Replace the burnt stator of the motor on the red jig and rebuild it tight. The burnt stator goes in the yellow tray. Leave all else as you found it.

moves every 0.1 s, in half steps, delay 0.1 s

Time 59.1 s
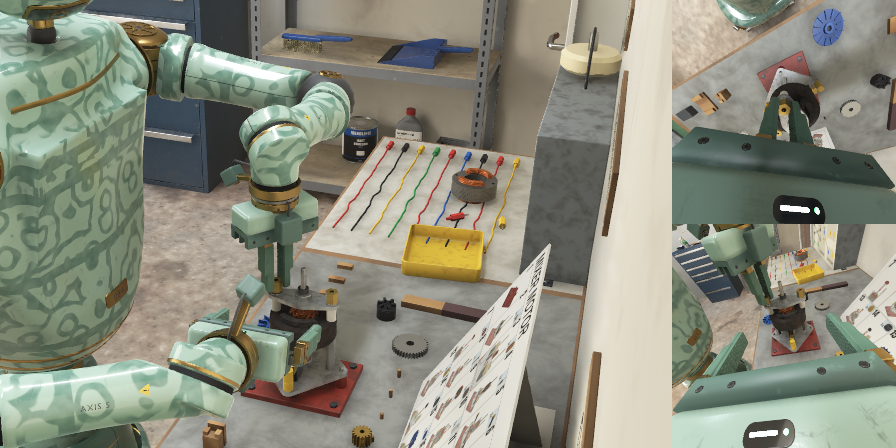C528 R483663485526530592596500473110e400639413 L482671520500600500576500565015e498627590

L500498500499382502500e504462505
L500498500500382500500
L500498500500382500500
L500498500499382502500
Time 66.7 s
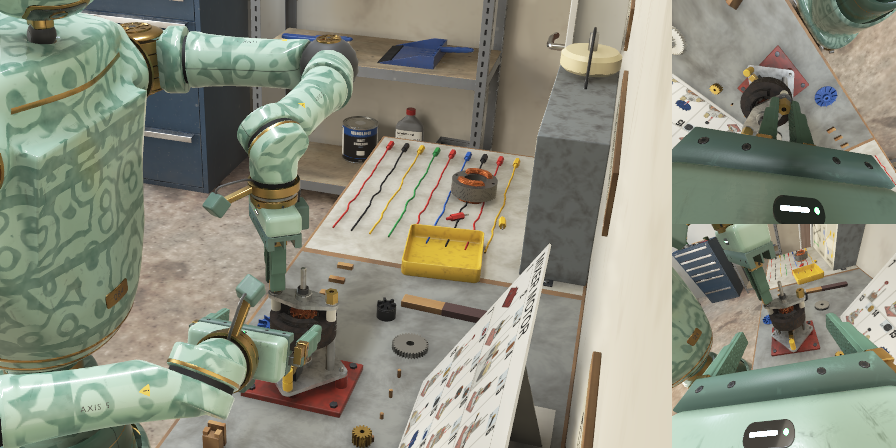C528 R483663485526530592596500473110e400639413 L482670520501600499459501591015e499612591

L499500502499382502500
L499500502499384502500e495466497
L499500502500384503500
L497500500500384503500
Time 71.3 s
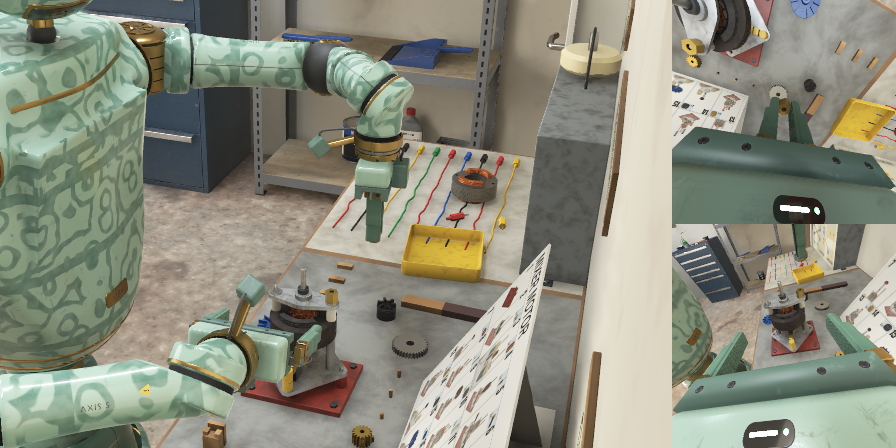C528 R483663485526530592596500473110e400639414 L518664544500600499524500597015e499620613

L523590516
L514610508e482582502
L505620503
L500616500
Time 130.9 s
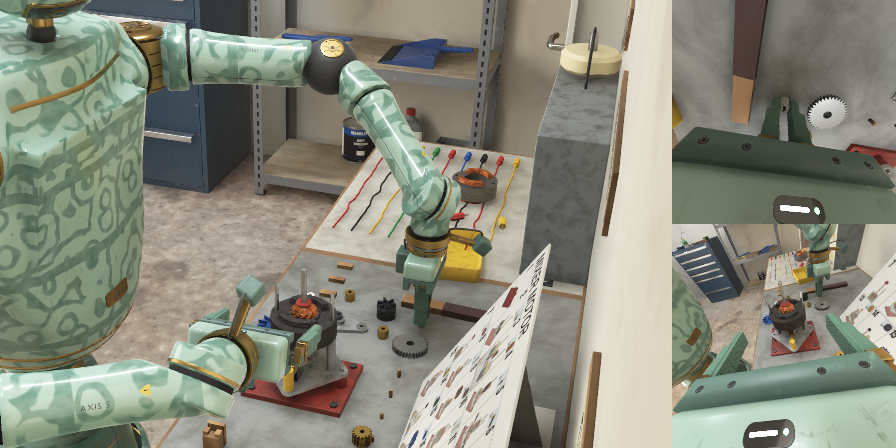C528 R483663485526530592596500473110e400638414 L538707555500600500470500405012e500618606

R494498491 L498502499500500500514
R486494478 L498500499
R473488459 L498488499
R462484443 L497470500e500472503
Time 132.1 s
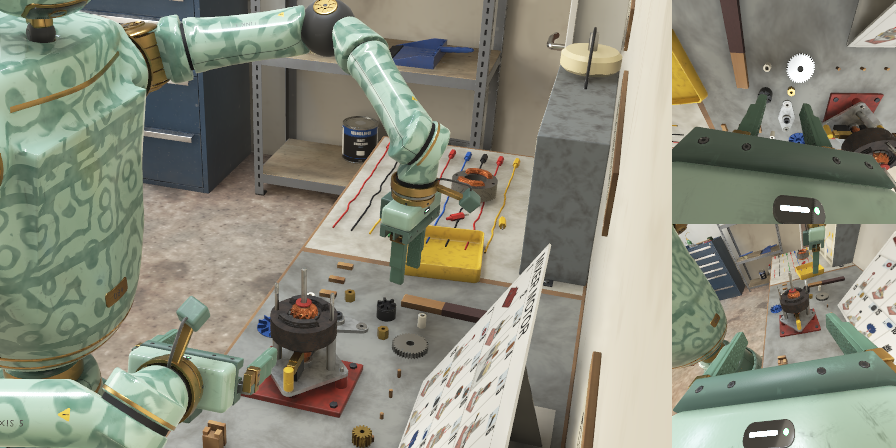C528 R471658466526530592596500473110e385630410 L528680548494600505436500423066e499602606

L452478468518598513540e500494444
L447480465520598509523e497490442
L443482460520598507500e495490438
R499500502 L441484456522600503500
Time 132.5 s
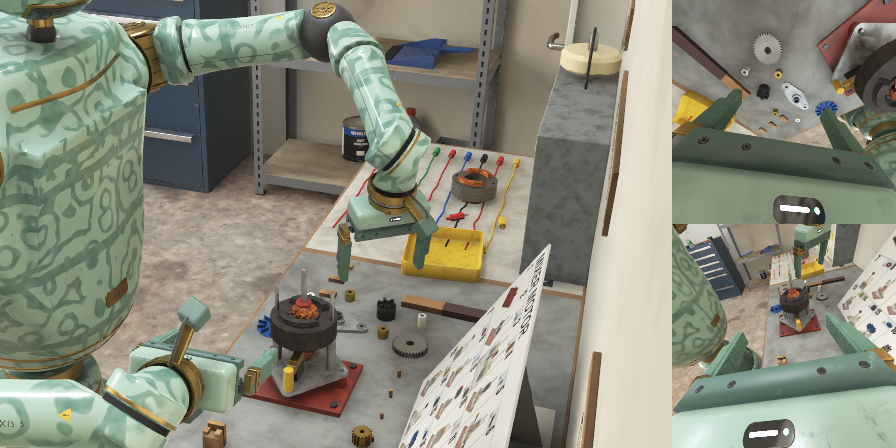C528 R471658465526530592596500473110e385630410 L519677541496598521403501477110e499601597

L442484454521600498500
L443482450521600495500
L445482449520600489500
L445482446518600486500
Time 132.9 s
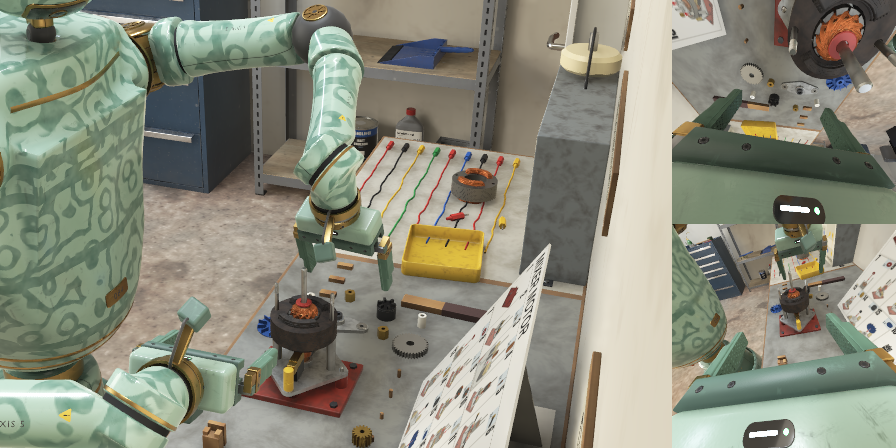C528 R471658466526530592596500473110e386630410 L505673530522592531418500557110e496599581

L447484447513594485500
L451486451510586485500
L463494462506568487500
L477504474504546491500
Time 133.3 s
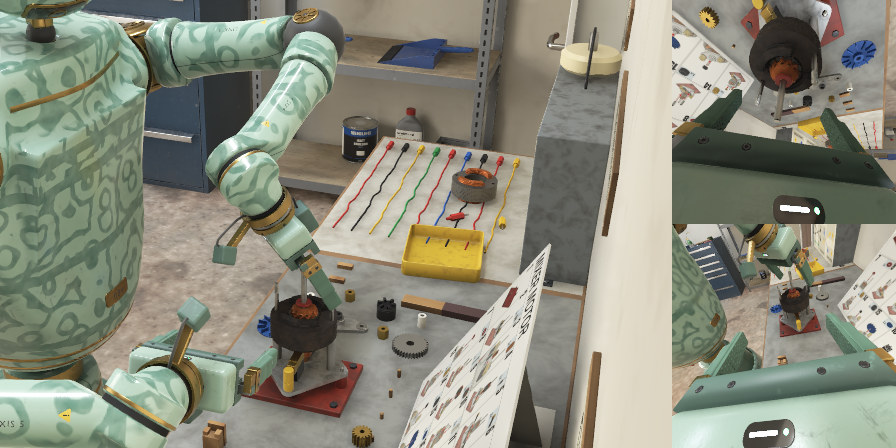C528 R471658466526530592596500473110e386630410 L495670519548586516468500595110e494599575

L486522485501524496500
L493536493e505536496
L498542499500500500500
L499542502
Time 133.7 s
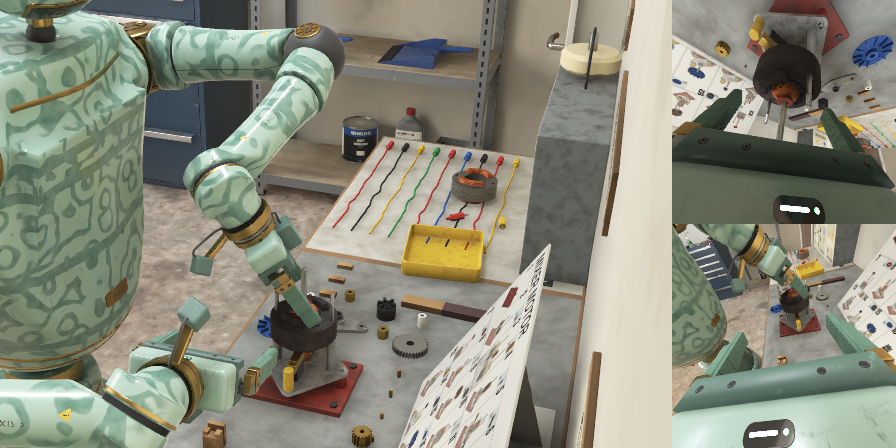C528 R471658466526530592596500473110e385631410 L494677517551585511478500598110e494605573

L499536502
L499528502
L500516500
hold
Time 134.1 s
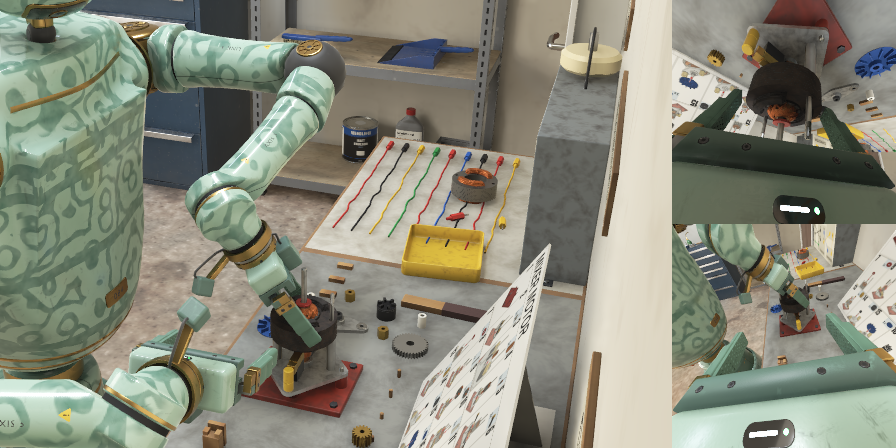C528 R471658466526530592596500473110e385630410 L493683517551585512478500598110e494609572

hold
L499498502
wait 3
L500498500
L502498501500500500464
hold
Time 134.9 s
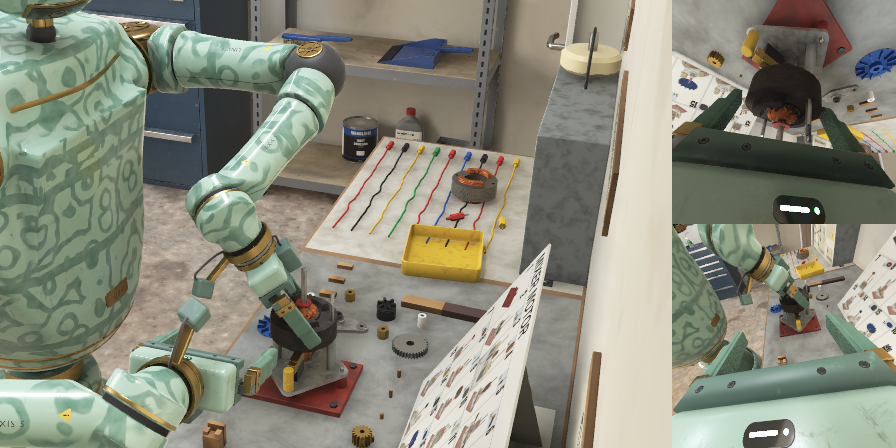C528 R471658466526530592596500473110e385630410 L493683517551585511478500598109e494610572

hold
hold
L500496500
L500486500
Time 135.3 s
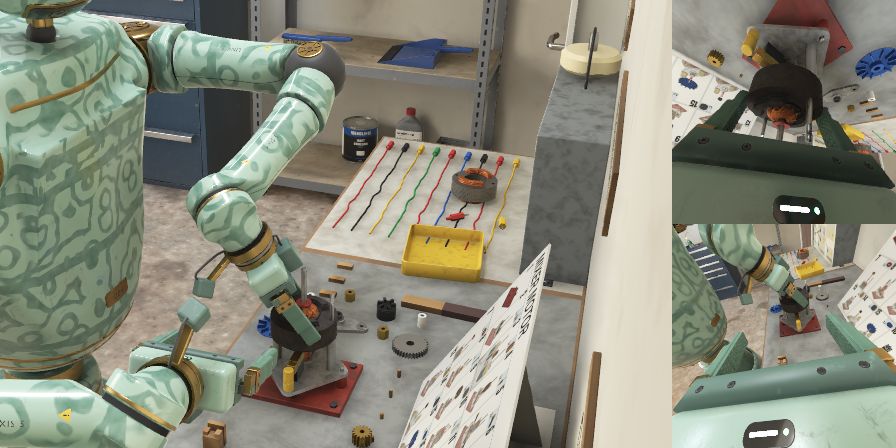C528 R471658466526530592596500473110e385630410 L494683517551585511478500598094e494610572

L499472502
L499456502
L497442500
L497438500
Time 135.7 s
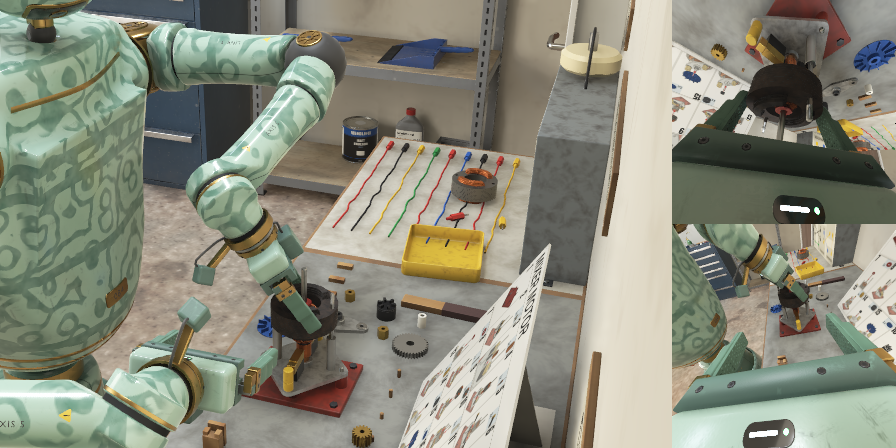C528 R471658466526530592596500473110e385630410 L494675517551585511478500598094e494603573

L497438500
L499440502
L500440500
L500440500
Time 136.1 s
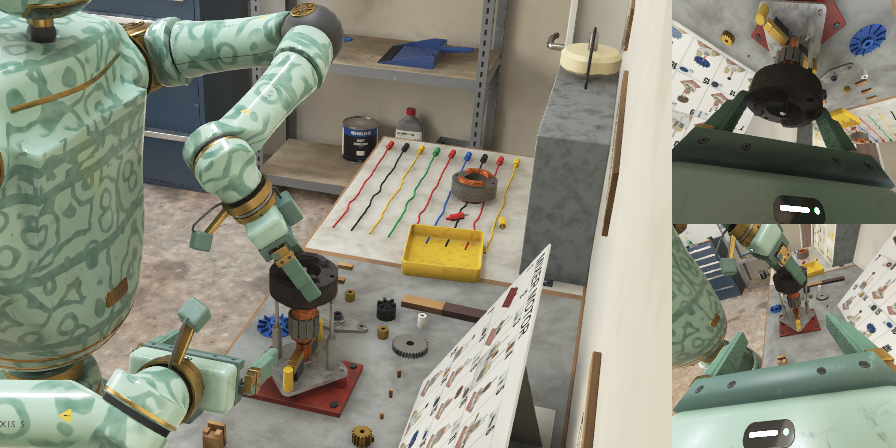C528 R471658466526530592596500473110e386630410 L494664518551585511478500598094e493596575

L500438500e491466509
L499444504
L505450511
L518470530
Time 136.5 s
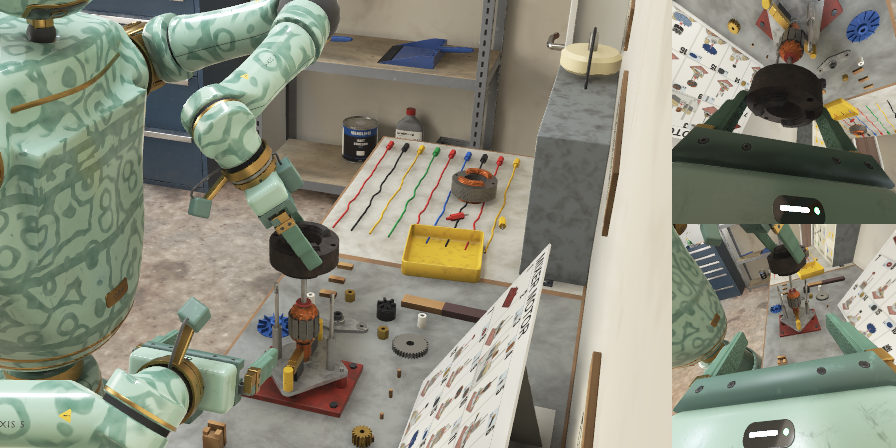C528 R471658466526530592596500473110e385631410 L494651518551585511478500598094e491587578

L533494550
L547510572
L557516589
L561518597
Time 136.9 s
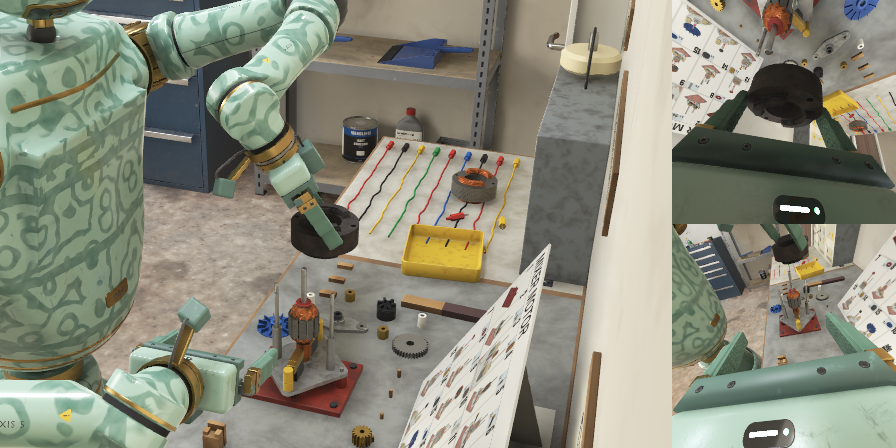C528 R471658466526530592596500473110e385631410 L504652532551585511478500598094e496590595

L562520600e512548614
L562520600e502550614
L562520600
L562518600
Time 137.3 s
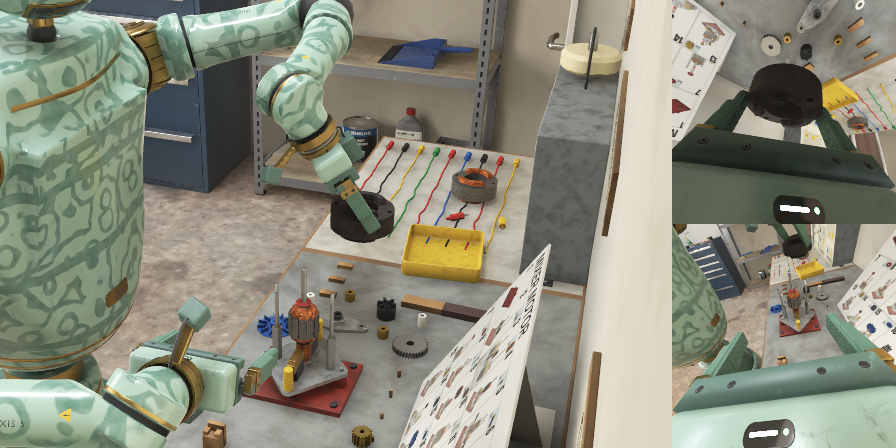C528 R471658466526530592596500473110e385630410 L516656551551586511478500598094e497598613

L562518600
L563518598
L564518599
L564518599
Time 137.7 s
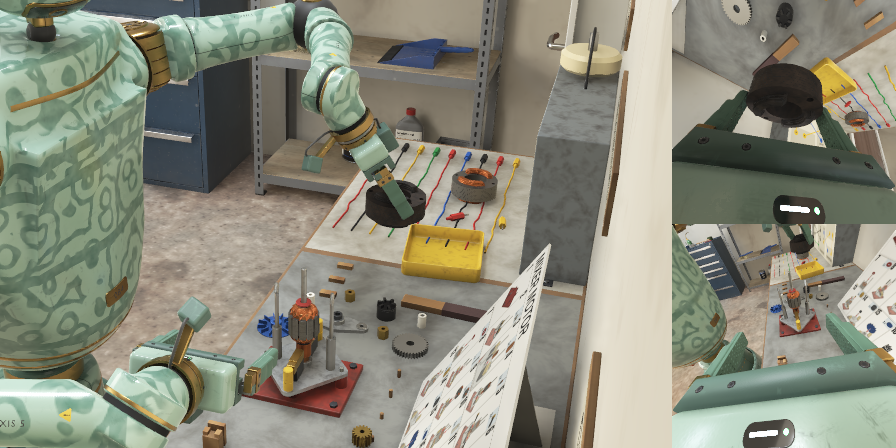C528 R471658466526530592596500473110e385630410 L530661572550586511478500598094e492607635

L563518598
L562518600
L561516597
L562518596500500497500
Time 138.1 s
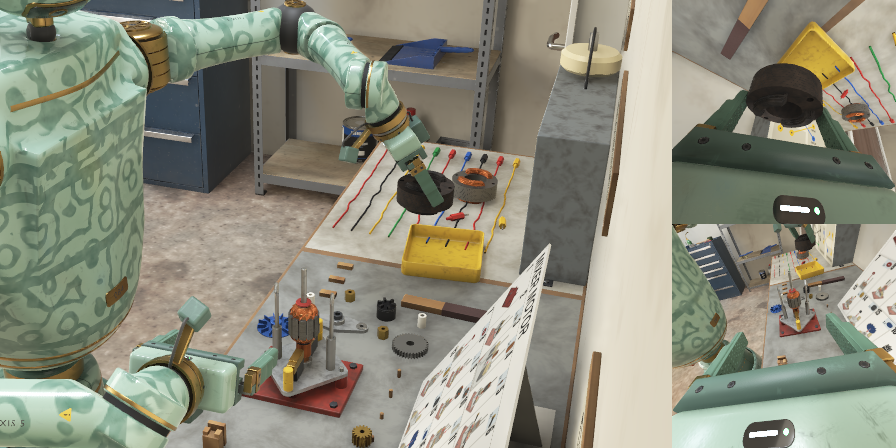C528 R471658466526530592596500473110e385630410 L543666593550586511478500598094e483614650

L558524590
L545540571
L531558546
L515574520
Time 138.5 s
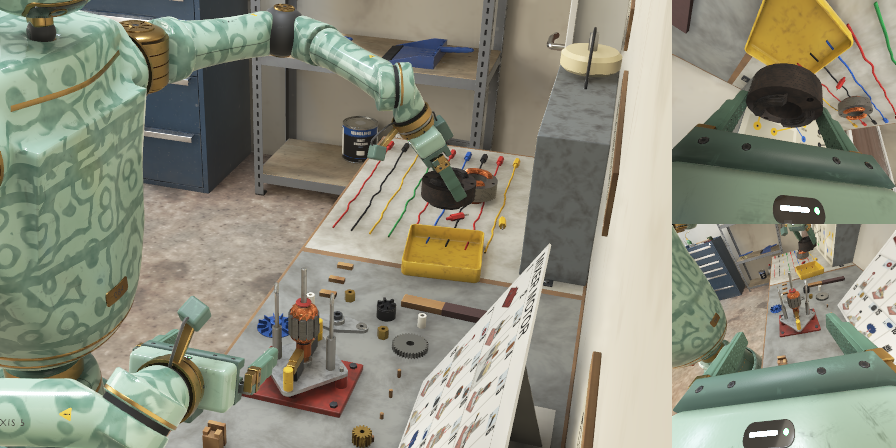C528 R471658466526530592596500473110e385630410 L555674611551585511478500598094e477617656

L505576503
L498560496
L496536495e509506491
L497514493
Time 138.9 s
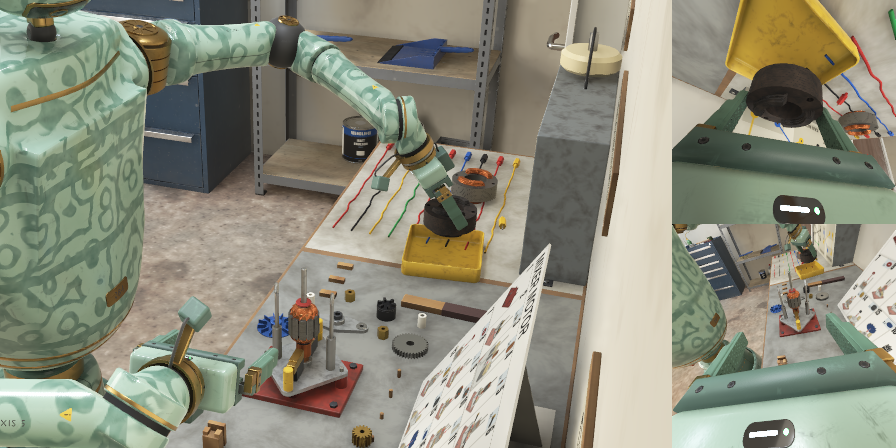C528 R471658466526530592596500473110e385630410 L556689613551585511478500598094e477622655

L499502494
hold
hold
hold
hold
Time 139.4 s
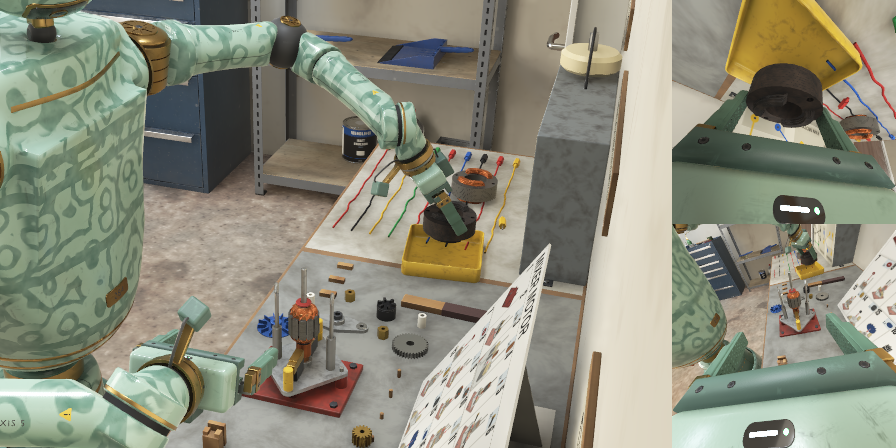C528 R471658466526530592596500473110e385630410 L556690612551585511478500598094e478622655

hold
L498494499
hold
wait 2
L493508495
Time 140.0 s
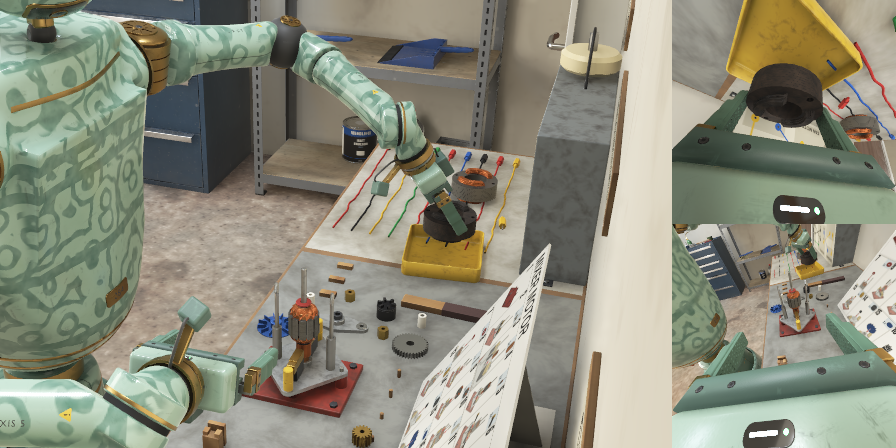C528 R471658466526530592596500473110e386630410 L556690612551585511478500598094e478622655

L488520489
L490532490
L493538495
L494536498
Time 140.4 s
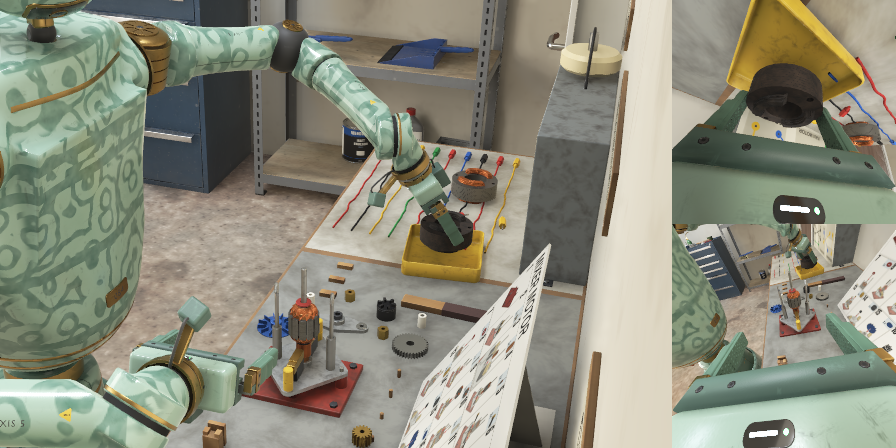C528 R471658466526530592596500473110e386630410 L554696610551585511478500598094e479624654

L496526499
L498518499
L500514500
hold
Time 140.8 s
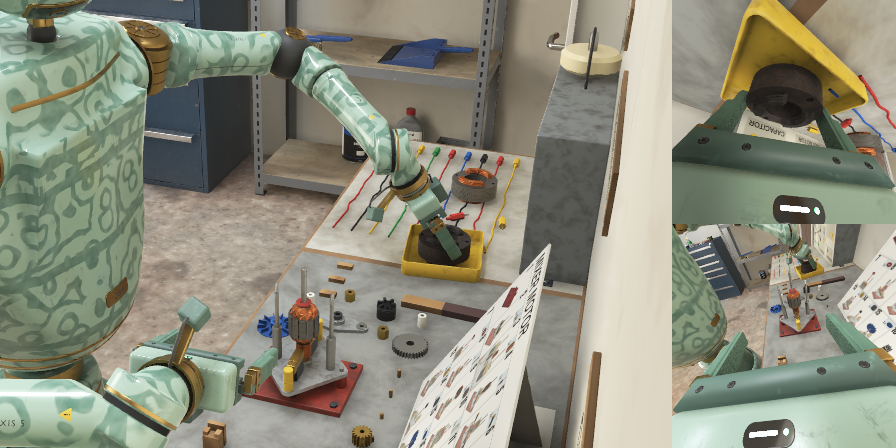C528 R471658466526530592596500473110e386630410 L554702610551585511478500598094e480627652

L497502500
L497502500500500500500
hold
L500496500
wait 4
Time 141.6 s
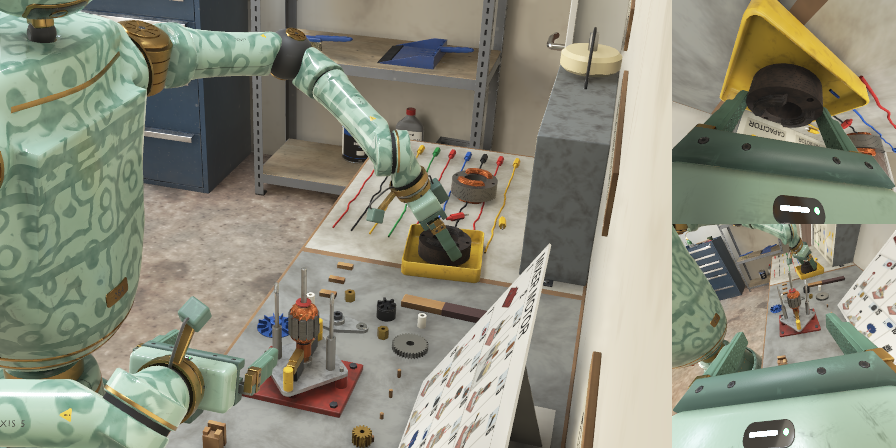C528 R471658466526530592596500473110e386631410 L554702610551585511478500598094e480627652

L497498500500500500510
hold
hold
L500500500
L500498500
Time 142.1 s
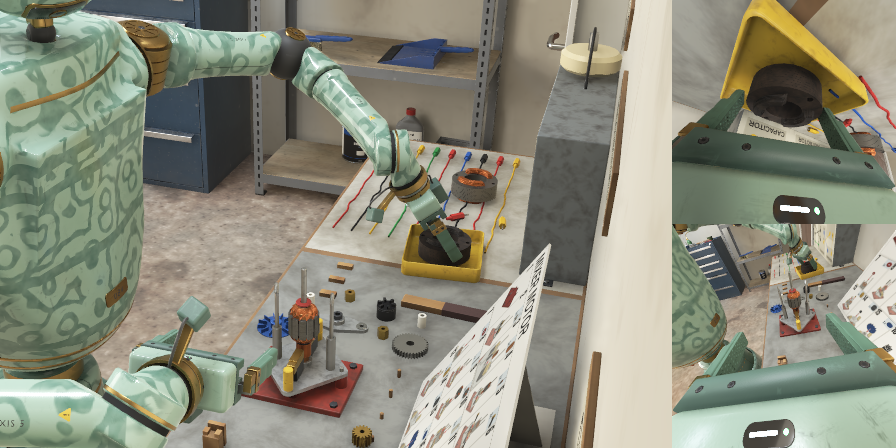C528 R471658466526530592596500473110e385630410 L554702610551585511478500598104e480627652

L499490502
L499474502
L500454503
L502446511500498500500
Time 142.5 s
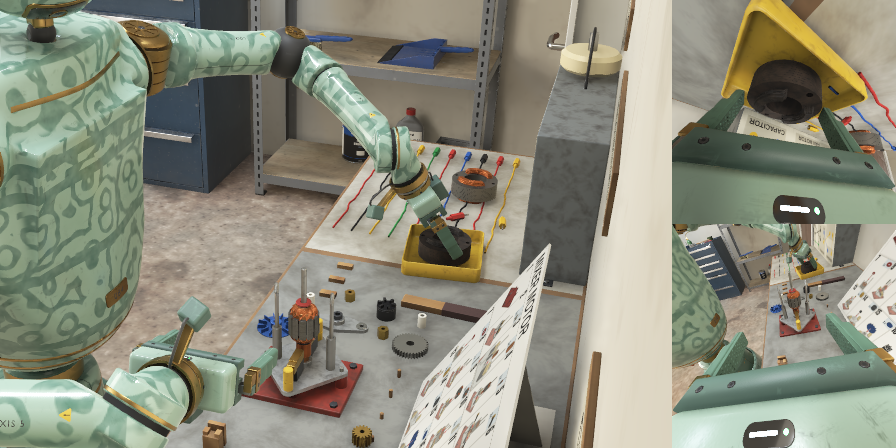C528 R471658466526530592596500473110e386630410 L554699610551585511478500598104e479626653

L508458530501496498500
L516476553501492496506
L527488580501488496500
L533492602501486496500
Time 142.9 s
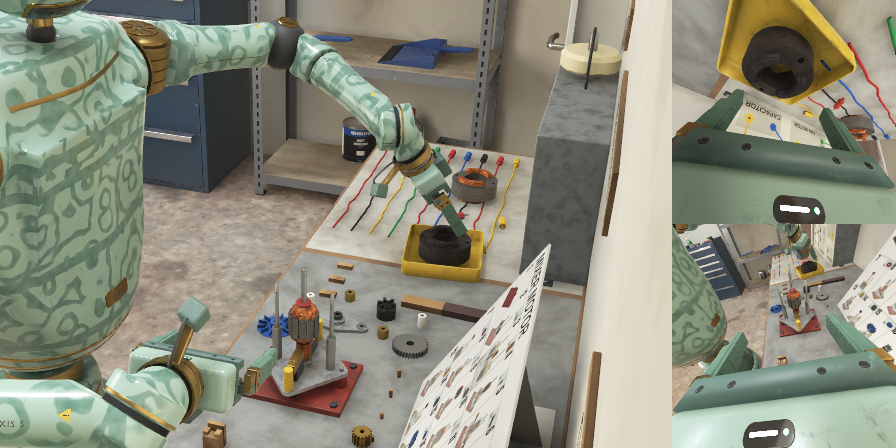C528 R471658466526530592596500473110e386630410 L556691616552585513475500597110e477623656

L536494611502484494500
L537494614502484494500
L538494615503484495500
L536494616505484493500
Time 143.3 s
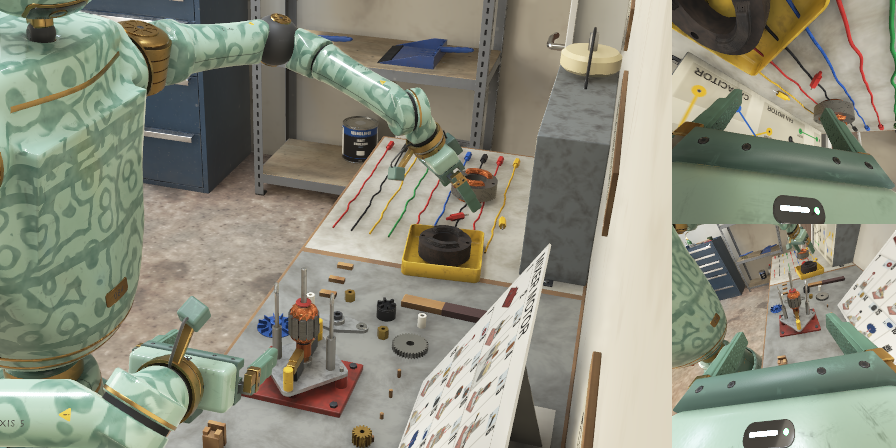C528 R471658466526530592596500473110e385630410 L565690642553582520463500593110e473623660

L537494617503482492500e506500495
L537492614503482492500e514500488
L535492606503484495500e523504477
L532496594503486495500
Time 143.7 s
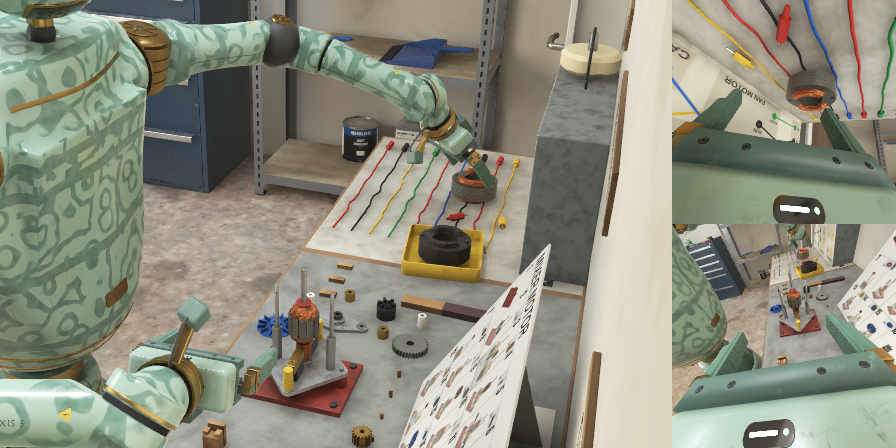C528 R471658466526530592596500473110e385630410 L573688667553580529452500588110e476623657

L524504573503490495500
L514514549502492497500
L507522525
L504522508
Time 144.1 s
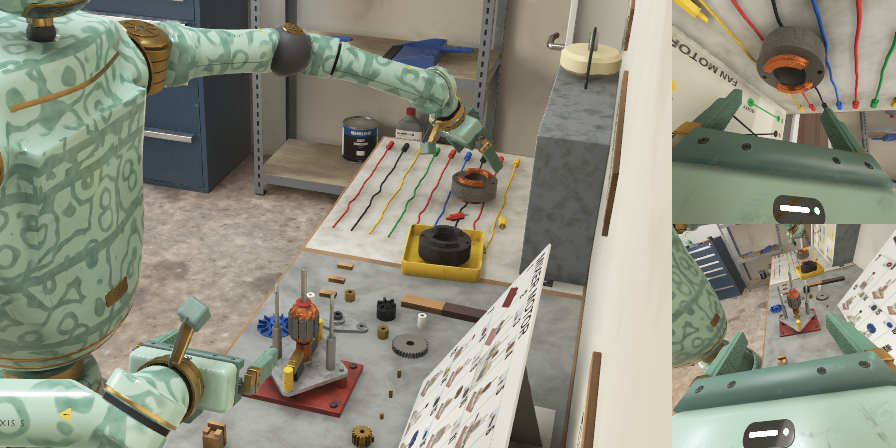C528 R471658466526530592596500473110e385630410 L578690680553578534446500584110e480627651

L502512501
hold
L498500499
hold
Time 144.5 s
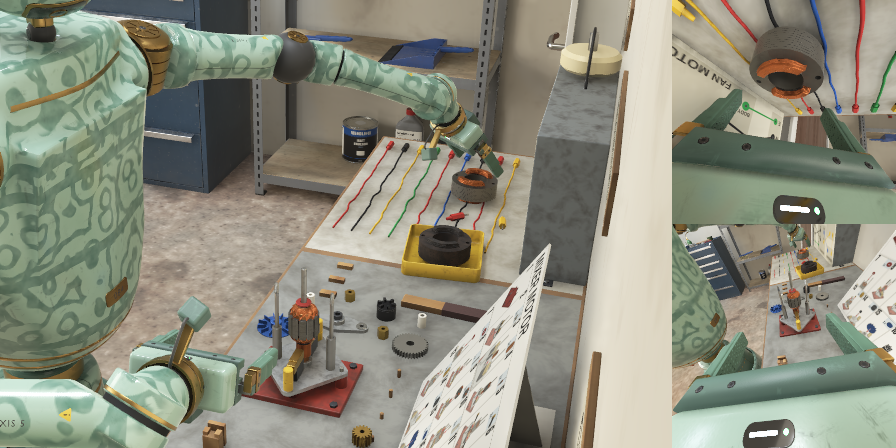C528 R471658466526530592596500473110e386630410 L578693681553578534446500584110e481628650

hold
L496508492
L492518487
L493530490
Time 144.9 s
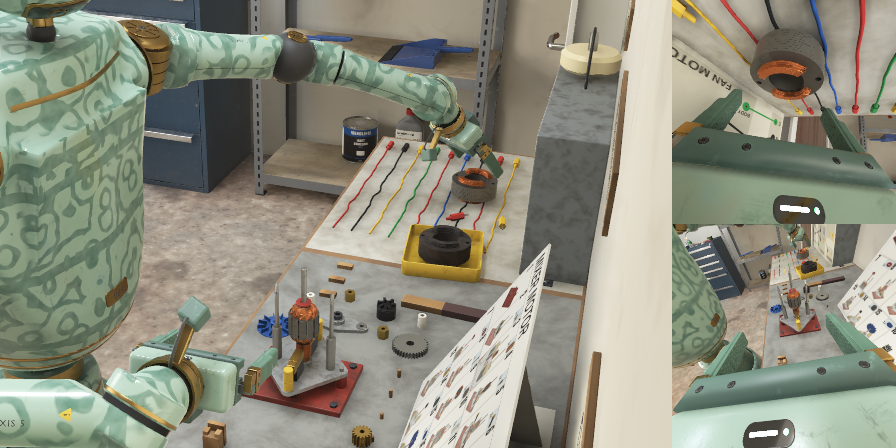C528 R471658466526530592596500473110e386630410 L578693680553578534446500584110e481628650

L496538495
L498536499
L500528500
L500516500
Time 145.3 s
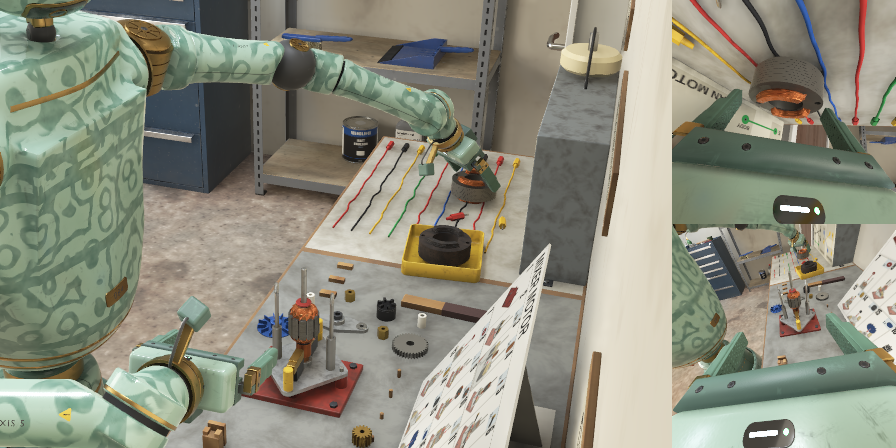C528 R471658466526530592596500473110e386630410 L577701679553578534446500584110e481631649

hold
hold
L497498500
hold
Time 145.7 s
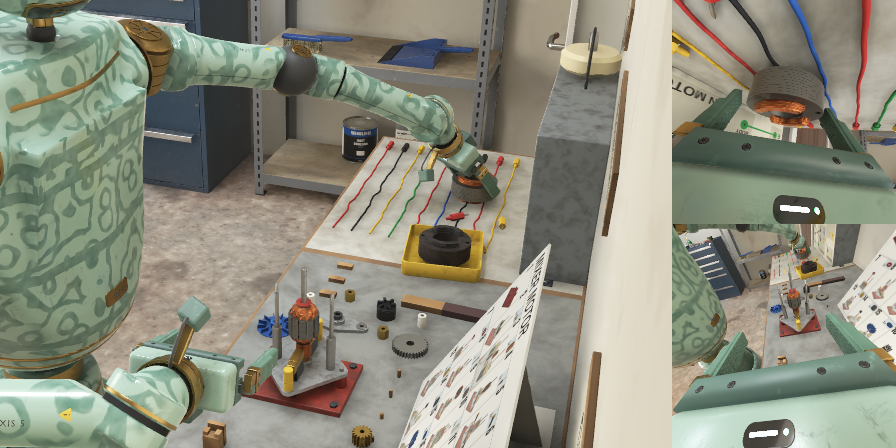C528 R471658466526530592596500473110e386630410 L577703679553578534446500584110e482633647

L499498502
hold
hold
hold
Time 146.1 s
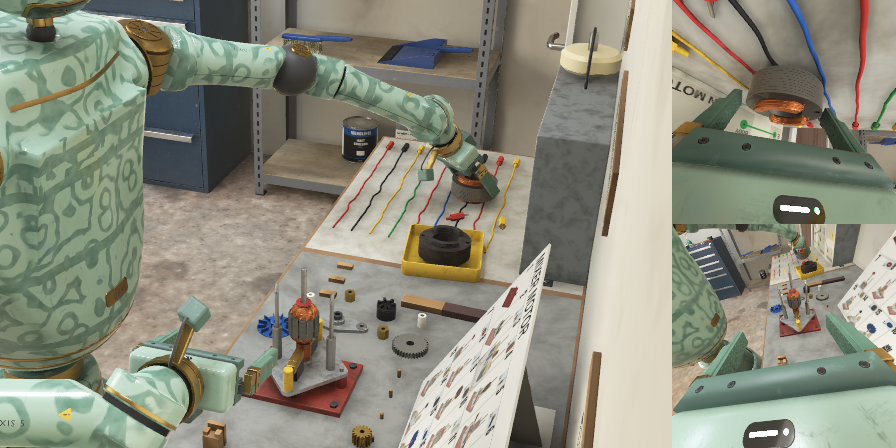C528 R471658466526530592596500473110e386630410 L577703679553578534446500584110e482633647

hold
hold
L500500500
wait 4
L500500503500500500464
hold
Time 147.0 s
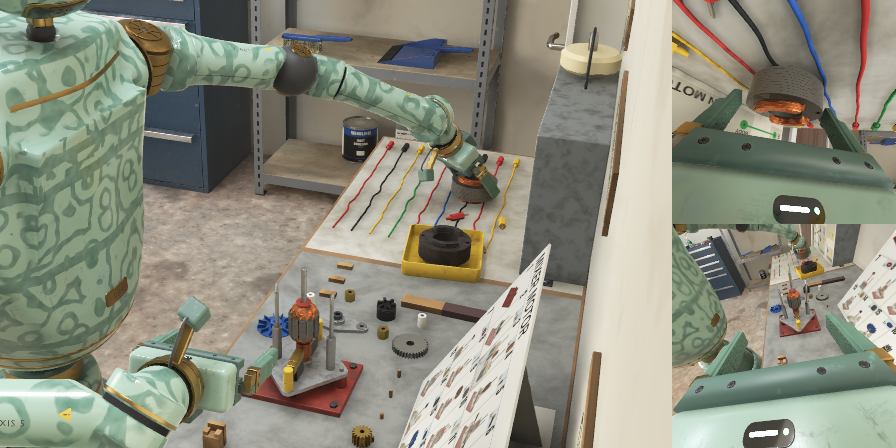C528 R471658466526530592596500473110e386630410 L577703679553578534446500584101e482633647

hold
hold
L500496500
L500486500
L498470499
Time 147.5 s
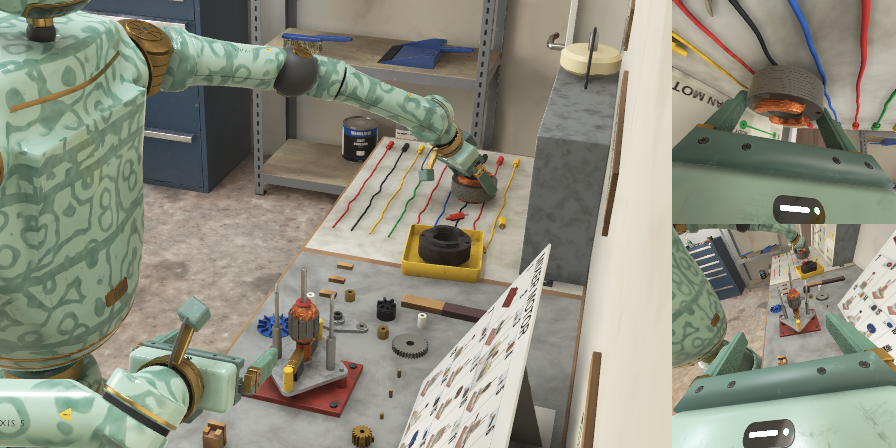C528 R471658466526530592596500473110e386630410 L577703679553578534446500584094e482633647

L498448496
L493434490
L482444467
L470460442500498500500
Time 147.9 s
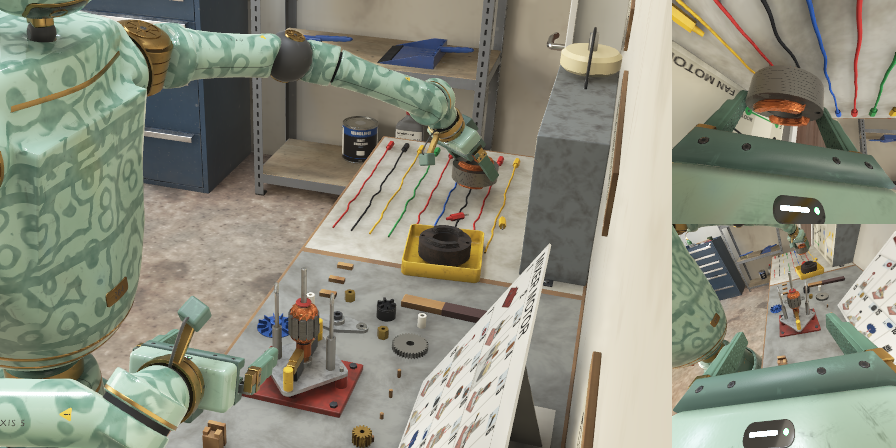C528 R471658466526530592596500473110e386630410 L576692676553578534446500584094e478626654

L457470418
L451470404500496500500
L446470396e482478519
L445468390498496499500
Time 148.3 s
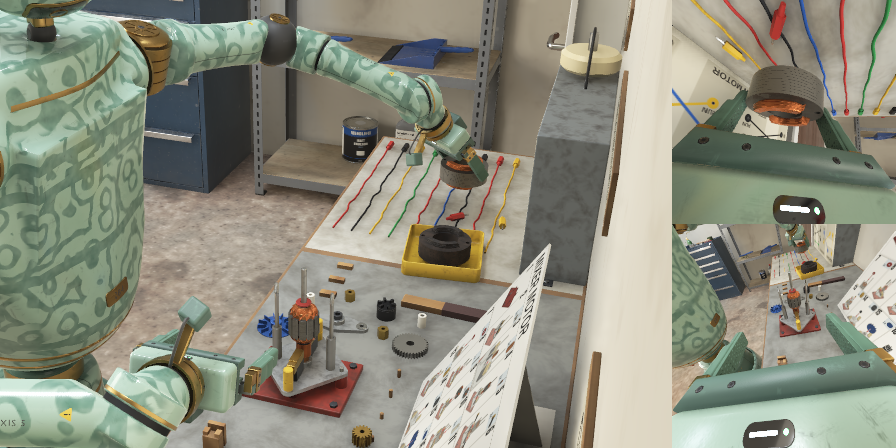C528 R471658466526530592596500473110e386630410 L567686660552578536444499583094e473623660

L444470392
L444470392500496500500
L446470393500496500500
L445470390500496500500
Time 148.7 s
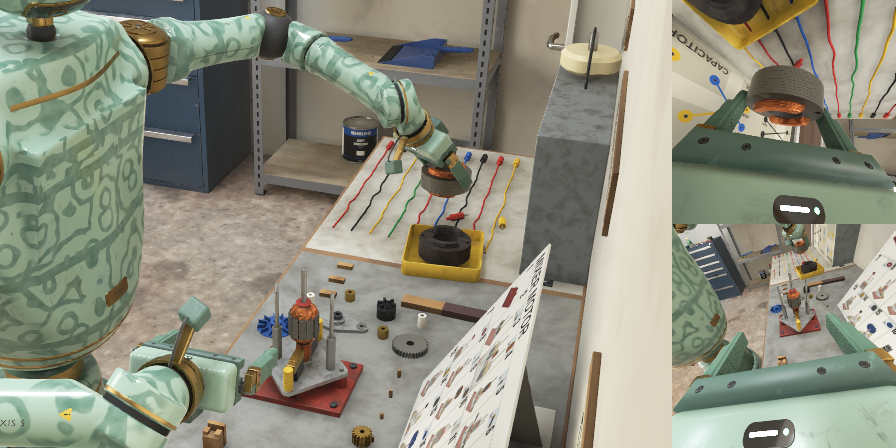C528 R471658466526530592596500473110e386630410 L555680637551578537441500581094e472620661

L445470390499496502500
L444470389499496502500e538492463
L444470392e545486454
L444470392500496500500e550486443
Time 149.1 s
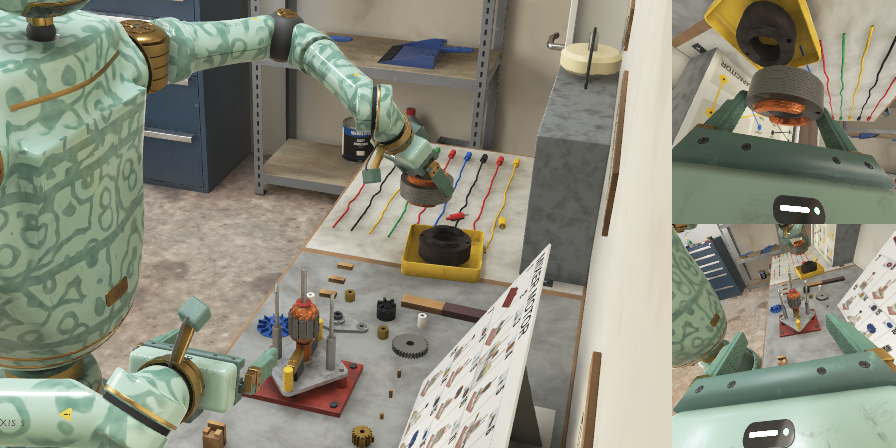C528 R471658466526530592596500473110e386630410 L544674615550578538439500579094e477619656

L444472392e553484432
L444470389500496500500e554474423
L443470391e554466411
L443470391500496500500e549456403
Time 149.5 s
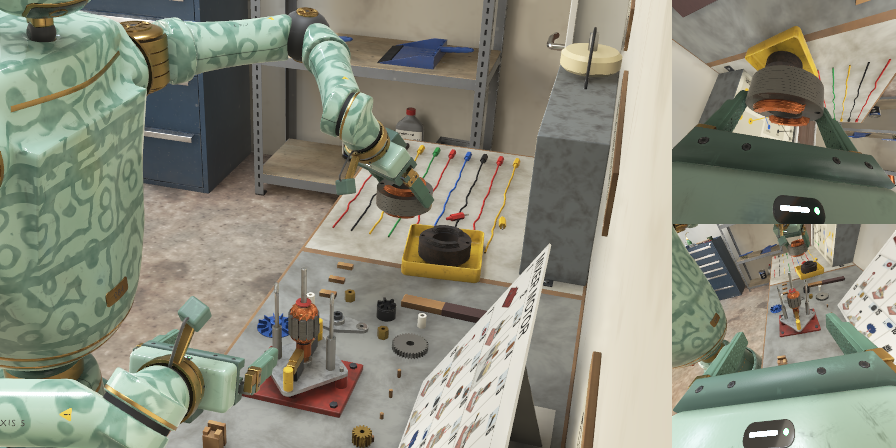C528 R471658466526530592596500473110e386630410 L530668589549578540437500577094e491613638

L443470391e542446392
L443470391502496501500
L443468391
L443468391499496502500
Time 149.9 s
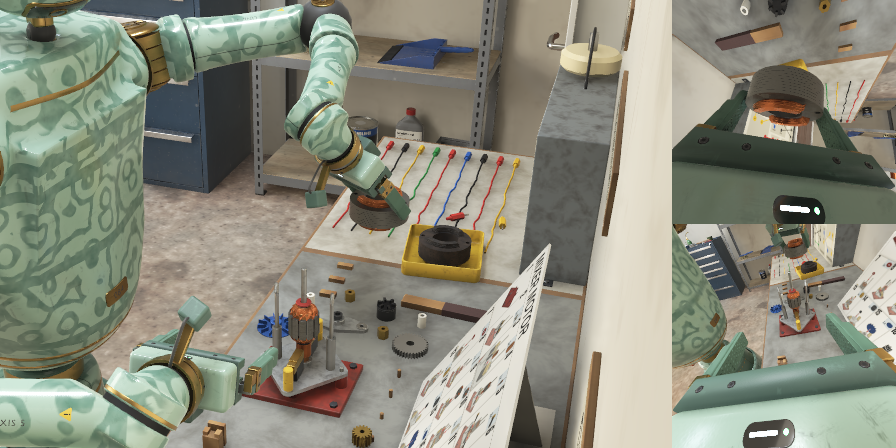C528 R471658466526530592596500473110e386630410 L520663570548577542435500576094e497604621

L441470392
L443470394500496500500e488456379
L443468394500496500500e480464380
L443468391500496500500
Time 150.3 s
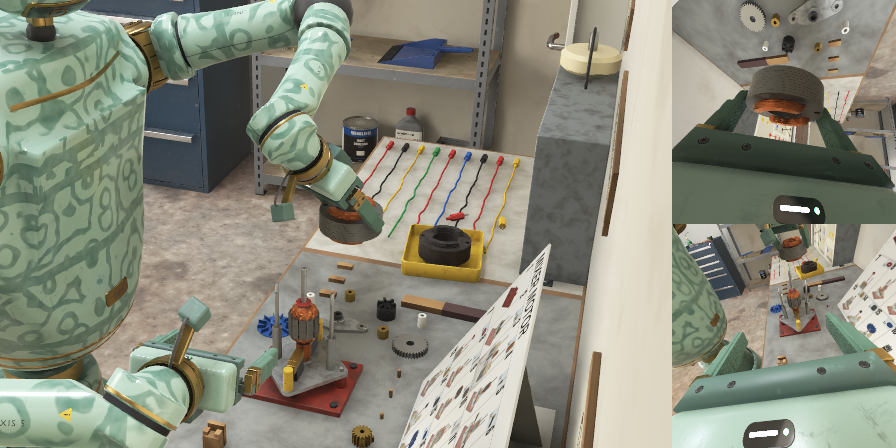C528 R471658466526530592596500473110e386630410 L508656547546578543432499574094e497593595

L445470395
L447472401498498499500
L455478419497498500500
L465488439499498502500e470500442
